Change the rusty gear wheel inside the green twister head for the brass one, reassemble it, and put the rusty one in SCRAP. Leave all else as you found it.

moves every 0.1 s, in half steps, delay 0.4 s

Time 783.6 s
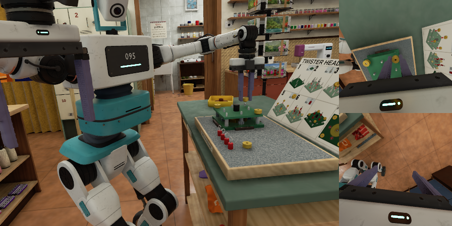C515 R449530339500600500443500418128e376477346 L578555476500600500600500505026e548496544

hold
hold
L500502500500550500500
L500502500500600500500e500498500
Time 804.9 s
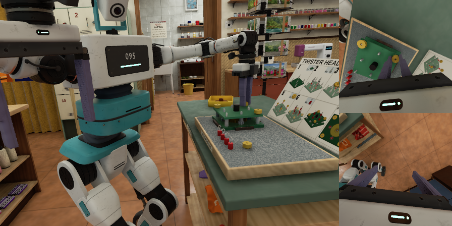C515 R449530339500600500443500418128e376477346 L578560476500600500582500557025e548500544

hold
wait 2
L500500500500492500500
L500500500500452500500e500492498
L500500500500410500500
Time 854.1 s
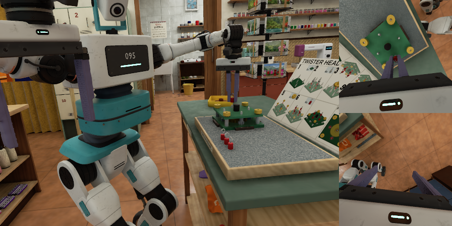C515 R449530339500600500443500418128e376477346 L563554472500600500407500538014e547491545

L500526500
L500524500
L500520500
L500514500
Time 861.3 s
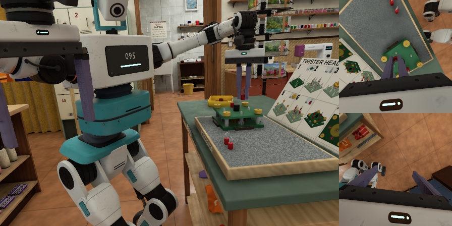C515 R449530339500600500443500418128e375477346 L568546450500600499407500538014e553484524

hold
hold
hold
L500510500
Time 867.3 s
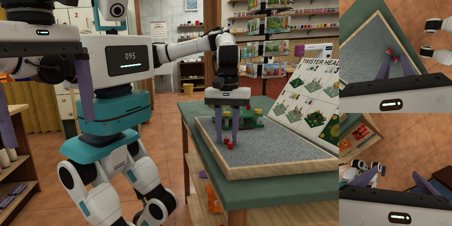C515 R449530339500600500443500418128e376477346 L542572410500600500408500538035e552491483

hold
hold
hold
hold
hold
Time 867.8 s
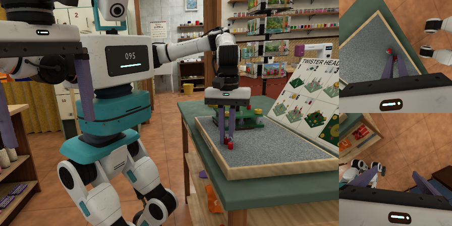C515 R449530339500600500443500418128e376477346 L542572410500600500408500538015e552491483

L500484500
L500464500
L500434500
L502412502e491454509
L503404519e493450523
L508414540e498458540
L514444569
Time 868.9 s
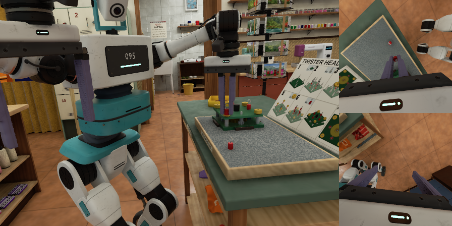C515 R449530339500600500443500418128e376477346 L544548416500600499408501538014e551480489

L519504602
L518516596e487516591
L516528583
L511536552
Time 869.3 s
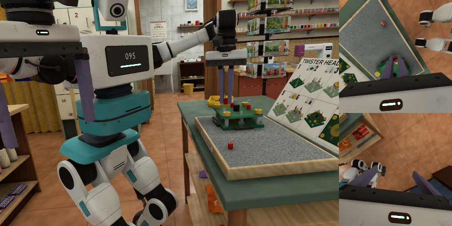C515 R449530339500600500443500418128e376478346 L548546438500600499408501538014e553480511

L505536521
L501522504
hold
hold
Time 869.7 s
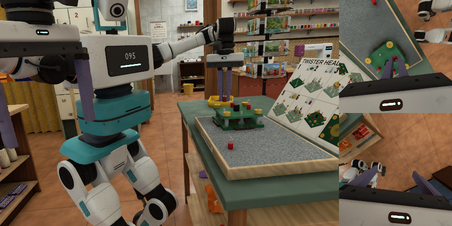C515 R449530339500600500443500418128e376478346 L552550457500600499408500538014e551484531

hold
L500510498
L498522498
L498528500
L500526500
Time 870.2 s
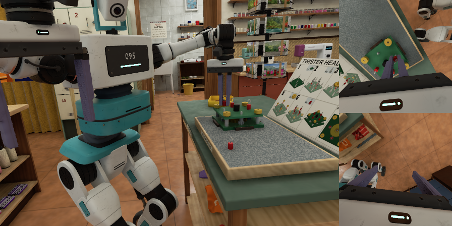C515 R449530339500600500443500418128e376477346 L552554459500600500408500538014e551487534

L500524500
L500520500
L500514500
L500506500
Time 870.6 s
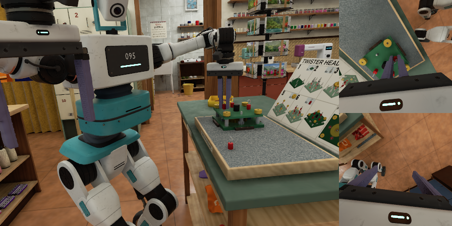C515 R449530339500600500443500418128e376477346 L552558458500600500408500538014e551488533

L500500500
L500494500
L500492500
hold
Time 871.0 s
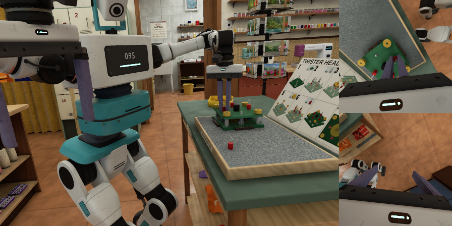C515 R449530339500600500443500418128e376477346 L552559458501600500408501538014e552489533

hold
L500494498500500500521
hold
hold
L500498502
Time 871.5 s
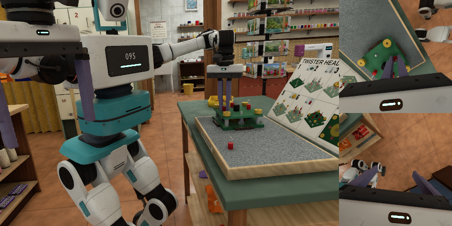C515 R449530339500600500443500418128e376477346 L552559458500600500408500538014e552489534

hold
hold
hold
hold
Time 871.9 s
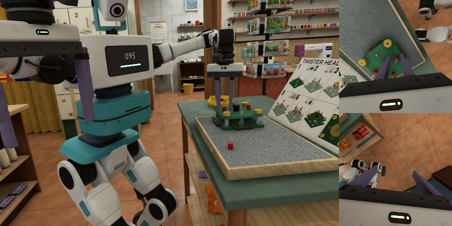C515 R449530339500600500443500418128e376477346 L552558458500600500408500538035e552489533

L500484500
L500464498
L498442484
L495432467e501462466
L489456434e508462434
L485488407e514474407
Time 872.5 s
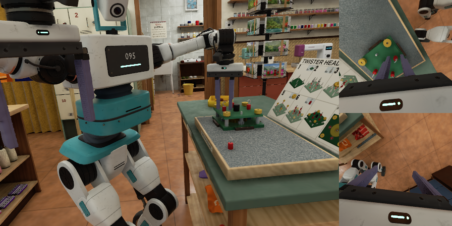C515 R449530339500600500443500418128e376477346 L552557458500600500408500538035e551489534

L485504393e511484395
L485504393e504488393
L483504392e495492394
L483506392
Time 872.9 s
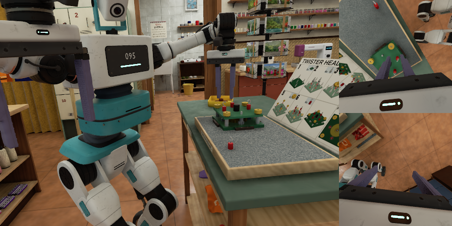C515 R449530339500600500443500418128e376477346 L551545451500600500408500538035e552482526

L483508392
L485514397
L488538413
L491562434
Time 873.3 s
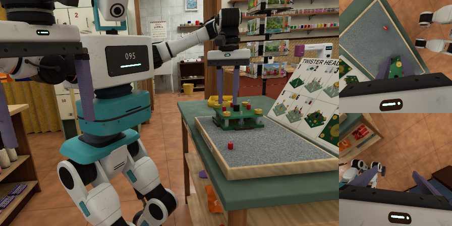C515 R449530339500600500443500418128e376477346 L547546427500600501408499538035e553479502

L497562463
L500546488
L502524498
L502508500
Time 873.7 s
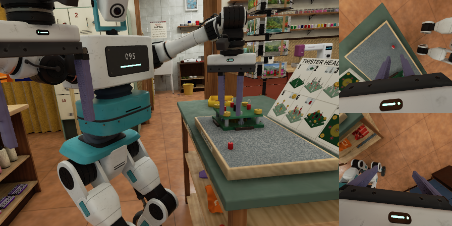C515 R449530339500600500443500418128e376477346 L544550406499600501408499538035e548481480

hold
hold
L500514500
L500530500
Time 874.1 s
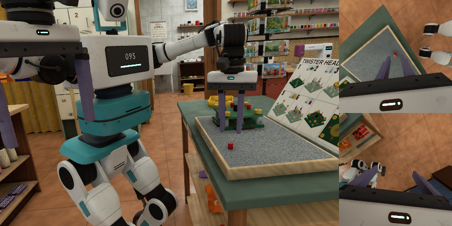C515 R449530339500600500443500418128e376477346 L543560401500600500408500538035e548487475

L500546500500498500500
L500552500
L500542500
L500526500
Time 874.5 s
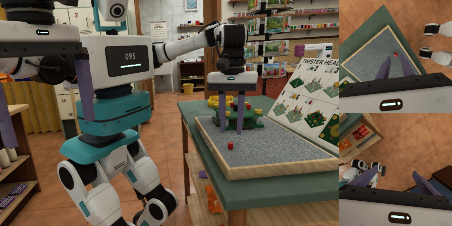C515 R449530339500600500443500418128e376477346 L543561401500600500408500538035e548487476

L500514500
hold
hold
L500498500500500500465
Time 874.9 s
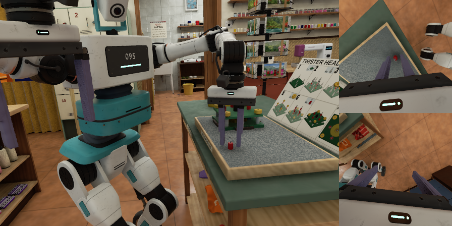C515 R449530339500600500443500418128e376478346 L543571401500600500407500538035e549492475

hold
L500500500
hold
hold
hold
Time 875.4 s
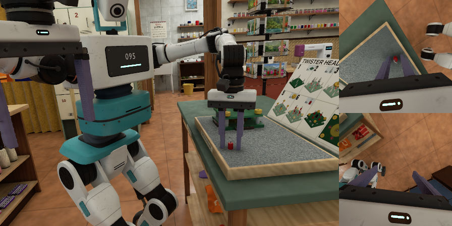C515 R449530339500600500443500418128e376478346 L543572401500600500407500538035e549493475

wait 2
L500484500
L500462500
L500432500e493460503
L502410502
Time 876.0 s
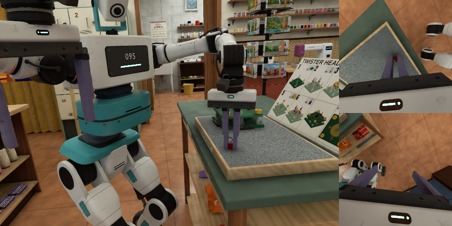C515 R449530339500600500443500418128e376478346 L543572401500600500407500538014e549493475

L510404518
L518416541
L531446567
L542476587
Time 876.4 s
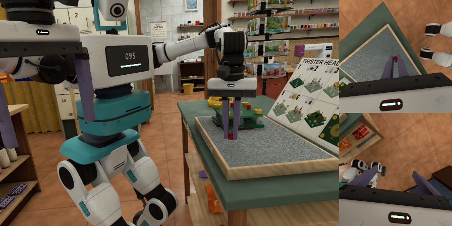C515 R449530339500600500443500418128e376477346 L543561401500600500407500538014e548488475

L547494596
L546500598
L544500597e509504592
L545502595e503506589
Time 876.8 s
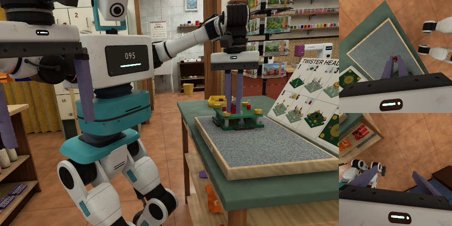C515 R449530339500600500443500418128e376477346 L548546412500600499407500538014e550480485

L544514589e500514581
L537528578
L523536548
L510534518
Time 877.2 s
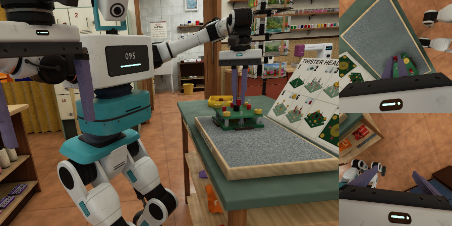C515 R449530339500600500443500418128e375478346 L559546433500600499407500538014e554481506

L501522504
hold
L500500500
hold
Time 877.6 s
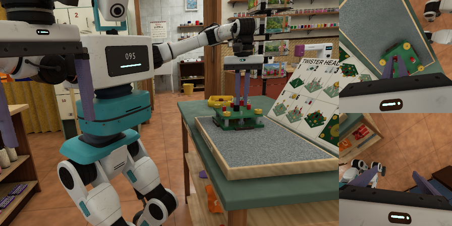C515 R449530339500600500443500418128e376478346 L565552447500600500407500538014e554485521

hold
hold
L500510500
L500520500
L500526500
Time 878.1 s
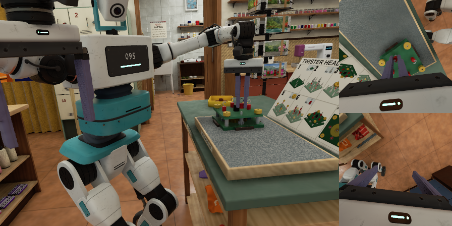C515 R449530339500600500443500418128e376477346 L565554447500600500407500537014e554486521

L500528500
L500526500
L500520500
L500514500
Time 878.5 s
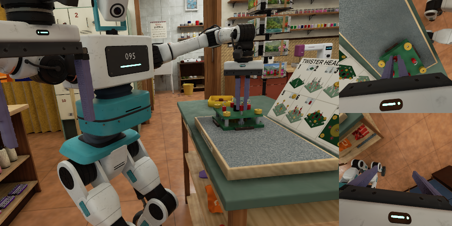C515 R449530339500600500443500418128e376477346 L565556447500600500407500537014e554487521

L500508500
L500500500
L500494500
hold
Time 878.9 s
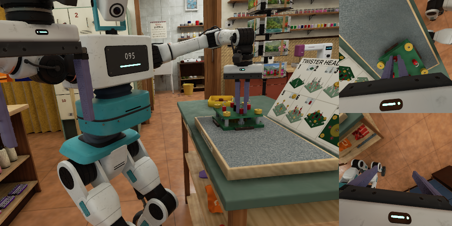C515 R449530339500600500443500418128e376477346 L565559447500600500407500537014e555488521

hold
L500494500500500500521
hold
hold
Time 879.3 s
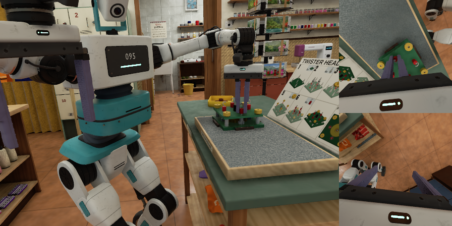C515 R449530339500600500443500418128e376478346 L565559447500600500407500537014e555488521

hold
hold
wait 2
L500502500
hold
